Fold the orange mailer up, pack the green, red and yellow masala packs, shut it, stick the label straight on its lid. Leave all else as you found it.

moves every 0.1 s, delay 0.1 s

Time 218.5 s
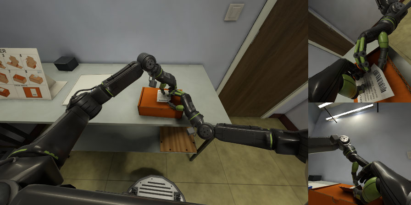C549 R523602347428535560507418557021t514526624i521562625m504563626r488563621l472564609e618577274 L520606362499599514400500491018t515470624i521437626m504437625r487436621l472434609e439578312 E506549

R500496496t502504500
R501496493t503505500e502496499 Li500500501
R501496491 L498503500t500499500
R501497491t504506500 Li499499501
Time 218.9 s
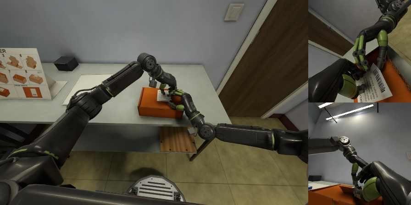C549 R523601346428535560507418557020t513527625i521562625m504563626r488563621l472564609e618576273 L520606361499599514400500491018t515470624i521437625m504437625r487436621l472434609e439578312 E506549

R500497493
R500497495
Rt505505499
Li500497501
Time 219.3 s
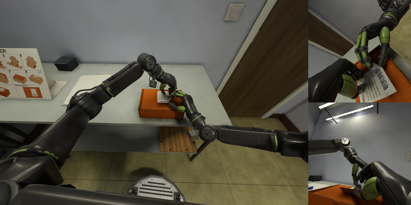C549 R524601344428535560507418557018t513529625i521562625m504563626r488563621l472564609e619575272 L521606362499599514400500491017t515469624i521438625m504437625r487436621l472434609e439578312 E506549

R499498498t506504498 Lt500501500
Li500496501
Rt502501499 L498504499
R500499500500501500500t497499500 L498504497
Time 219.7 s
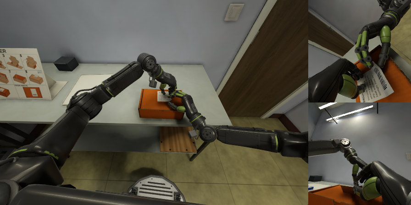C549 R524601343428535560507418557014t519533623i521562625m504563626r488563621l472564609e619575272 L520606362499599514400500491017t515470624i521438625m504437625r487436621l472434609e439579312 E506549

Rt497498501 L497504494500498501500
R499500499 L497505492i501496501
R499499497 L497506491499498501500
R499499495t499500500 L497506492
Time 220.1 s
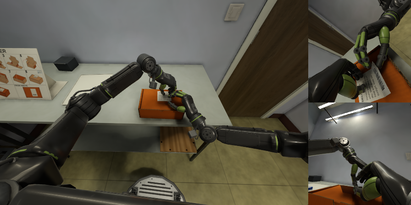C549 R524601343428535560508418557016t516531624i521562625m504563626r488563621l472564609e619576272 L520606360499599515401500489018t515470624i520436625m504437625r487436621l472434609e437580312 E506549

R499499493 L497506494500499501500i502497501
R499500493 L498506496
R499500494 Li502498501
R499499496
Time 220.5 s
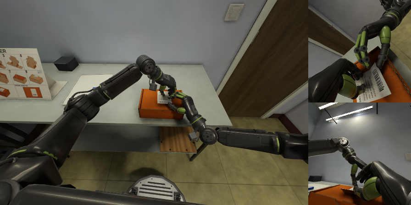C549 R524601341428535560508418557016t515531624i521562625m504563626r488563621l472564609e620576271 L520606359499599515401501487019t515470624i521436625m504437625r487436621l472434609e436580311 E506549

R499499498 Li501498501
Li501498501
hold
R499499499
R500499499 Li500498501
R503497496
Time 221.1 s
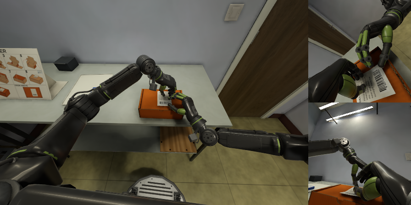C549 R524601340428535560508418557016t515531624i521562625m504563626r488563621l472564609e620576271 L520606359499599515401501487018t515470624i521436626m504437625r487436621l472434609e436580311 E506549

R507495493
R513492491 L497506497
R520489490t500494500i500506500m500506499r500506500l500507500 L497506495499500501500
R526485491t500482500i500518500m501513499r500514501l500515501 L496507491i501499500
